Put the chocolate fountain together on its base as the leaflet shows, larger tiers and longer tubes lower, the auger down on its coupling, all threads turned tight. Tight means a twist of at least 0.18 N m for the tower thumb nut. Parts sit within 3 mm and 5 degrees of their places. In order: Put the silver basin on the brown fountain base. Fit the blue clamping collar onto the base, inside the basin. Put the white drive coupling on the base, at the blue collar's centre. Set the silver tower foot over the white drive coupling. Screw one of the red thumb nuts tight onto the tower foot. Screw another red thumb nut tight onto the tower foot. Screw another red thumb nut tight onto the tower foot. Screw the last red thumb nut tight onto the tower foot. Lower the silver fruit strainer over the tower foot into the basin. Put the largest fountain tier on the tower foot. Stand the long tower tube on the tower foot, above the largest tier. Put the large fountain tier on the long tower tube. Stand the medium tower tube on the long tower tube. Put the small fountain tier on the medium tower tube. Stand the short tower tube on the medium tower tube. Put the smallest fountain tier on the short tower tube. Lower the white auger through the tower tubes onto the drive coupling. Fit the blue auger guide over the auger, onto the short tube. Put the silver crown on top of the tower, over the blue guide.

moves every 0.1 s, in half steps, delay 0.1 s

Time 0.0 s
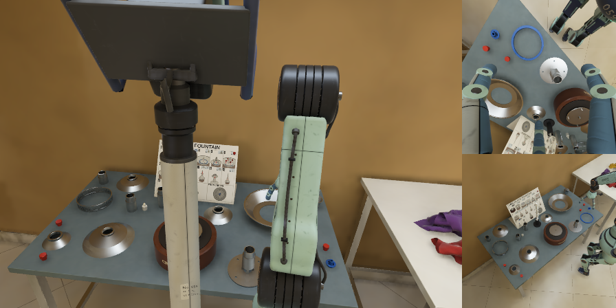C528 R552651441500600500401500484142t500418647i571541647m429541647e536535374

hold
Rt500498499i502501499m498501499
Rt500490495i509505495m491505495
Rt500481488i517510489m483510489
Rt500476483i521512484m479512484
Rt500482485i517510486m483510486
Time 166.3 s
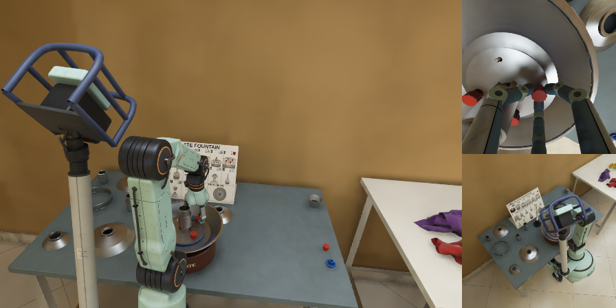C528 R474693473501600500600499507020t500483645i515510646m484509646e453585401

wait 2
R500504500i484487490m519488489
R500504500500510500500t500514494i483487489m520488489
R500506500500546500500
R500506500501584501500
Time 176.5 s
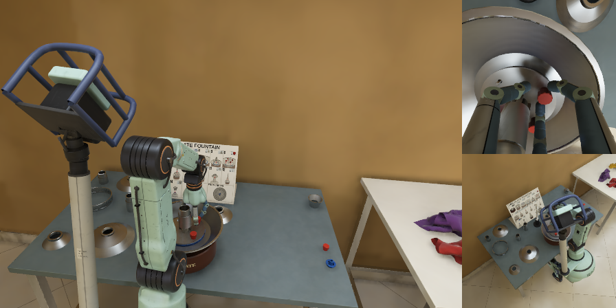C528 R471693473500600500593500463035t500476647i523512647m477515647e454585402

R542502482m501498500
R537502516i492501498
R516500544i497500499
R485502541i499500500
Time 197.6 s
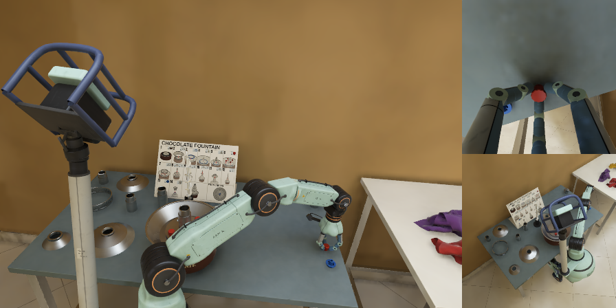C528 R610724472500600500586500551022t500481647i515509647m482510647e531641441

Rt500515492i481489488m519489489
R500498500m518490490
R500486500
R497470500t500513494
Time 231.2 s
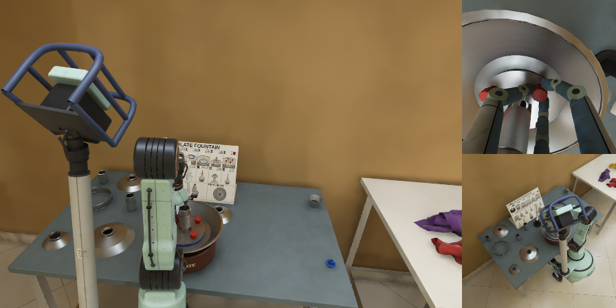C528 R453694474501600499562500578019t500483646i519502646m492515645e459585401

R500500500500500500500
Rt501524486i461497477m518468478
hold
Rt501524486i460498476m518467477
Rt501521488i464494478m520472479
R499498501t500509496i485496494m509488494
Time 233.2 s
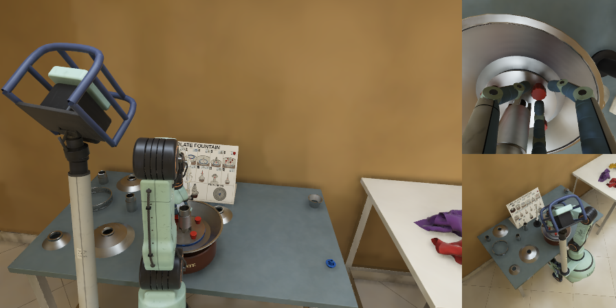C528 R453692474500600500563500578034t500475646i522512647m478513647e459585400

R494432503i499500500m501499500
R483420514t500504498i493496497m507496497
R469424529501498499500t500503500i497499500m503498500
R450456546506486497500t500506498i492496497m508495497
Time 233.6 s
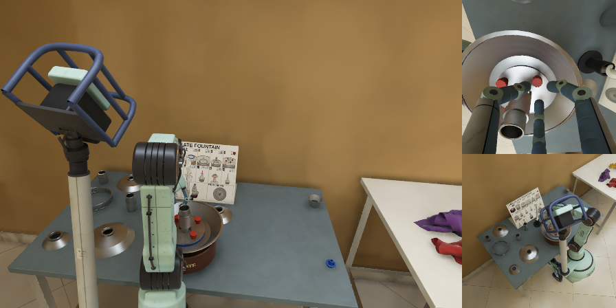C528 R450677477500600500563500578028t500477645i519511645m482511645e461585395

R434492556510476496500t500500501i501501501m499500501
R430522560511474497500t500503499i495497498m505497498
R430538560511476497500t500497502i503502502m497502502
R432548559510478496500t500498501
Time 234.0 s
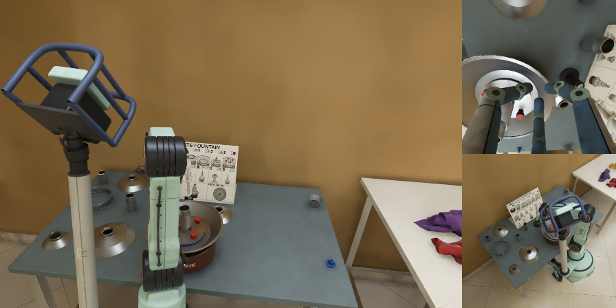C528 R437677488503600507549492587021t500480645i515509645m485509645e463586404

R432550559510480496500m496502502
R432550559511480497500
R432548559511480497500
R439546555508480497500
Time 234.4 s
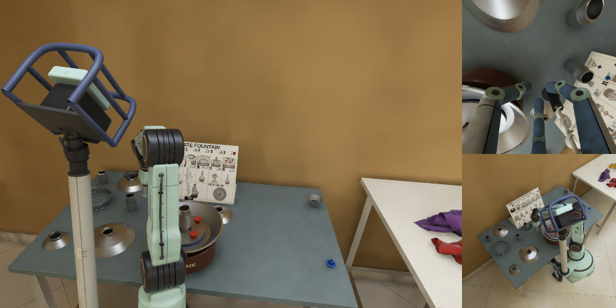C528 R420688503505599516533484593028t500478646i519511647m481511647e456589425

R447540546507484496500
R462528533506488497500
R475518520506492500500
R489508509
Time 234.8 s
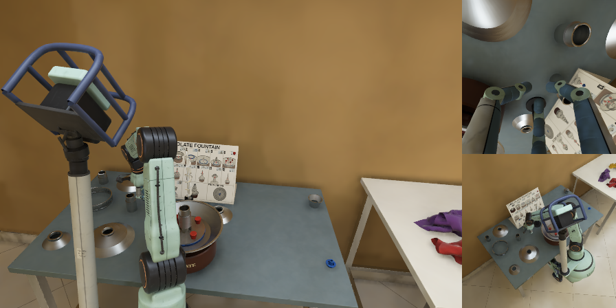C528 R412694510506598519525480595028t500478646i519511647m481511647e451592433

R497502503
R501500501500500500500
hold
hold
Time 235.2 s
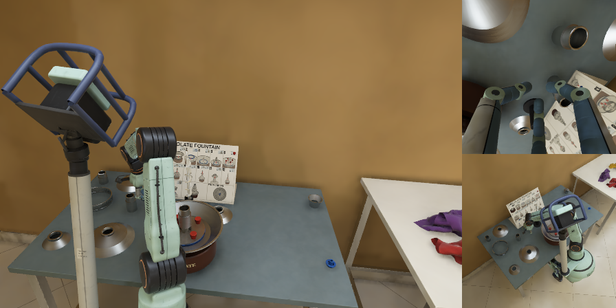C528 R411695511506598520524479595028t500478646i519511647m481511647e450592434

B500502500
B500506500
B500510500
B500514500
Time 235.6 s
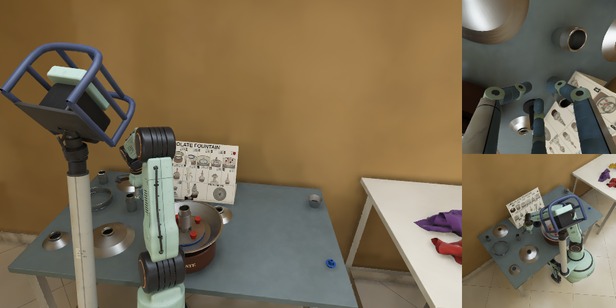C528 R410695511506598520524479595028t500478646i519511647m481511647e449592434

B500517500
B500521500
B500524500
B499527500
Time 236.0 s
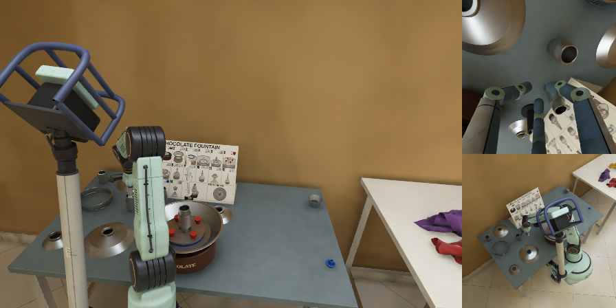C528 R402695512506598520524479595028t500478646i519511647m481511647e442592435

B499531500
B500532499
B500534499
B500536500
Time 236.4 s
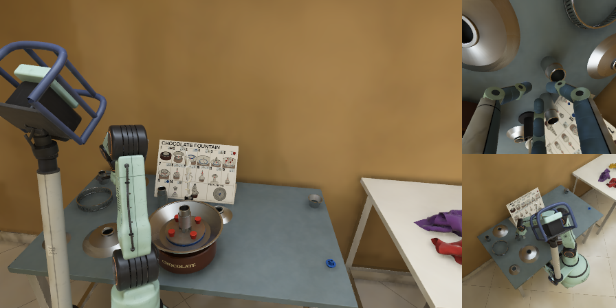C528 R388695513506598520524479595028t500478646i519511647m481511647e429592436

R499500499 B500537500
B500538500
B499538500
B499538500
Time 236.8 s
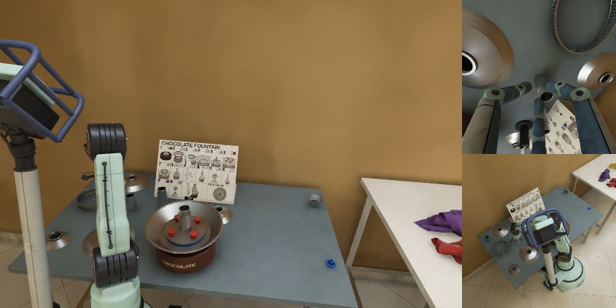C528 R372695514506598520524479595028t500478646i519511647m481511647e413592437

B500538500
B500537500
B500536499
B500534499
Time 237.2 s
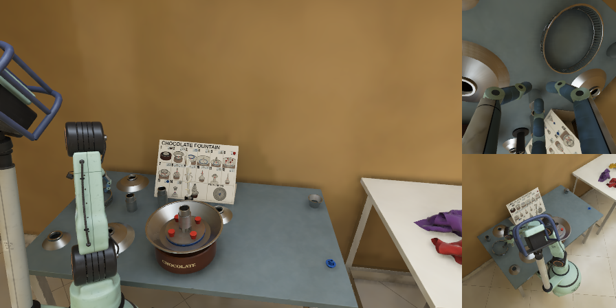C528 R356695516506598520524479595028t500478646i519511647m481511647e396592439

B500531500
B499529500
B499526500
B500523500
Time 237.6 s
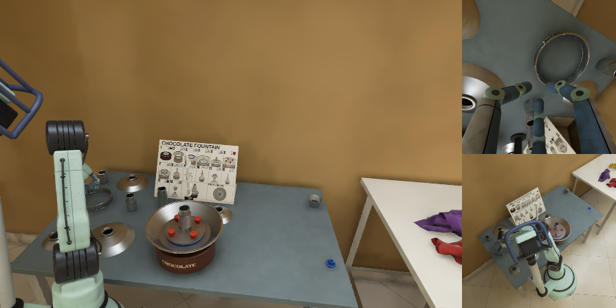C528 R342695517506598520524479595028t500478646i519511647m481511647e382592440

B500520500
B500517500
B500513500
B500509500
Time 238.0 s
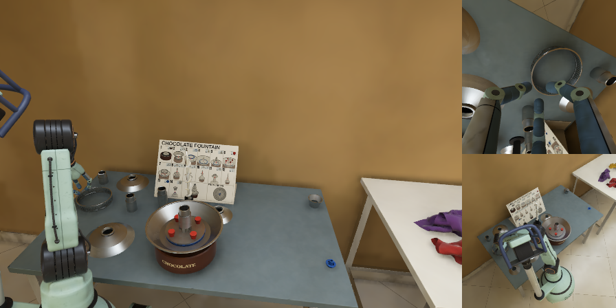C528 R334695517506598520524479595028t500478646i519511647m481511647e373592440

B500505500
hold
hold
hold
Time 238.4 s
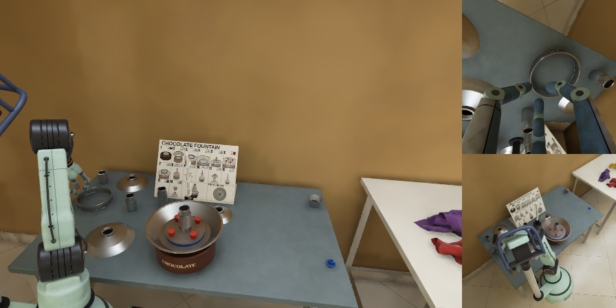C528 R332695518506598520524479595028t500478646i519511647m481511647e371592441

hold
R499508501
R500520503
R500540506
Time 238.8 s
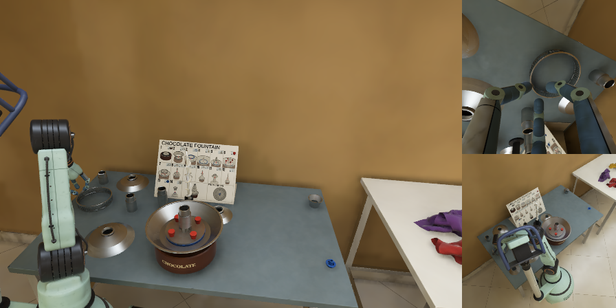C528 R332696518506598520524479595028t500478646i519511647m481511647e371592441

R499556507
R499572507500498500500
R497580509
R499574507
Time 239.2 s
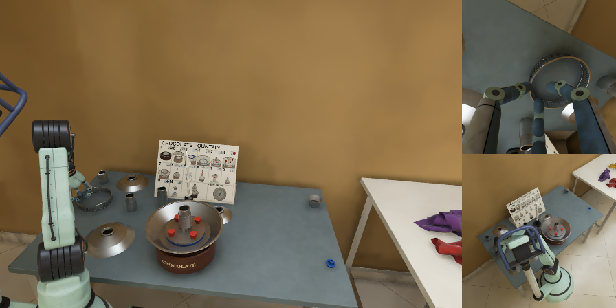C528 R332709519506598520524479595028t500478646i519511647m481511647e368595447

R500562503t500504500i496497500m505497500
R500544500501500501500
R499528499t500504500i495497500m505497500
R500512500t500504501i495497500m505497500
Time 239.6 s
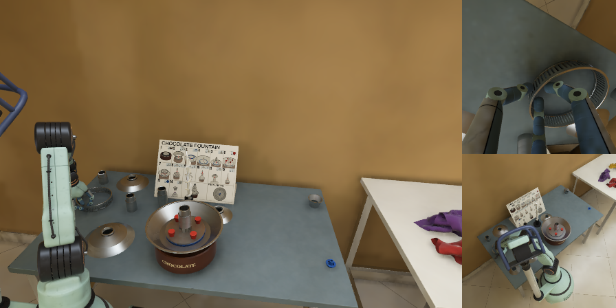C528 R332721520505598520524479595020t500481646i516509647m485508647e364600454

Rt500504500i495497500m505497500
Rt500505500i495497500m505497500
Rt500500499i495497500m505497500
Rt500499500i495497500m505497500
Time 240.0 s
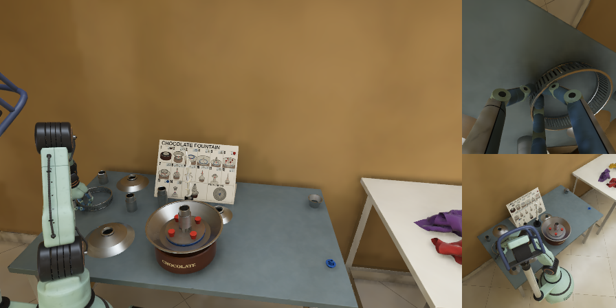C528 R332722520505598520524479595009t500486647i510506647m490505647e364600455

Ri495497499m506497499
Rt500505498i494497496m507496496
Rt500516493i482490487m519489487
Rt500524486i472485476m528484475
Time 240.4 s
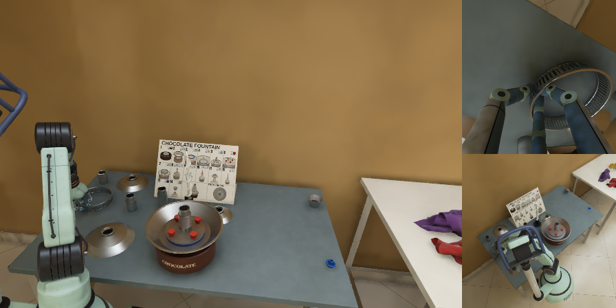C528 R332722520505598520524479595003t500486646i507503646m494503647e364600455

Rt500525484i470483473m530483472
hold
hold
R500486500t500523486
R500470500
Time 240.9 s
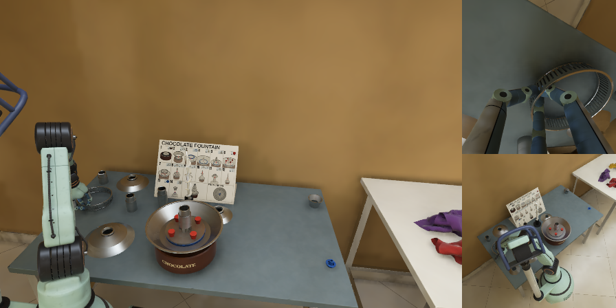C528 R332722520505598520524479595000t500489645i505502645m496502646e364600455

R500444500
R500422500
R500404500
R503392500
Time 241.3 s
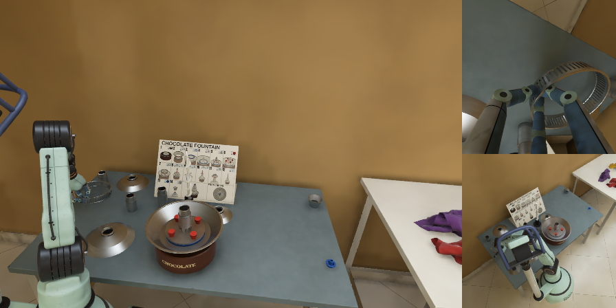C528 R332708520505598520524479595000t500489645i505503645m496502646e367597449

R506390500
R510392501
R524398504
R541402506
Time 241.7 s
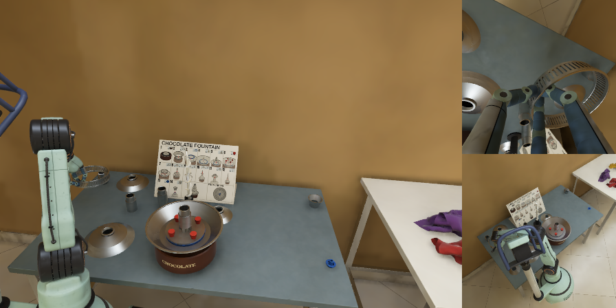C528 R333685520505598520523479595000t500489645i505503645m496502646e372592439

R560410508501498499500
R574420507
R582430507501498499500
R586436509
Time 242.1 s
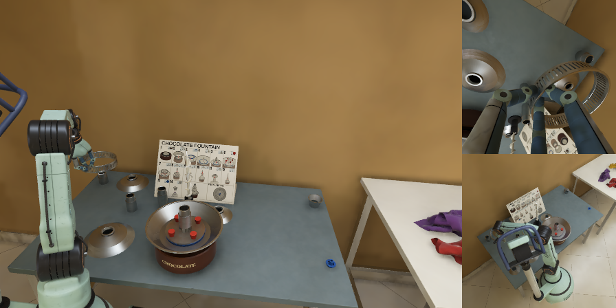C528 R347666522504598521522479595000t500489645i505503645m496502646e377589431

R589438509501498499500
R589440509
R591440507501498499500
R592442503
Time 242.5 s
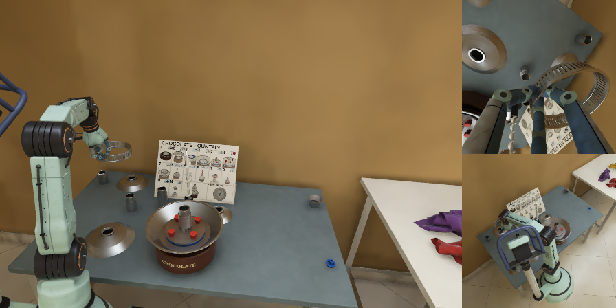C528 R366652524504598522521478595000t500489645i505503645m496503646e380587425

R595444494503498497500
R593450487
R596454479501498496500
R597460475500498497500
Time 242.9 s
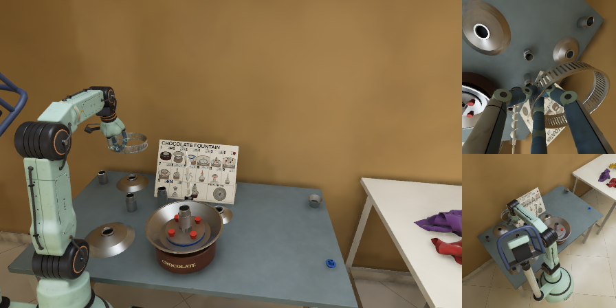C528 R387641522504597523519477595000t500489645i505503645m496503646e379587421

R594464469501498499500
R597464463503498497500
R597466458503498497500
R594472455501498499500
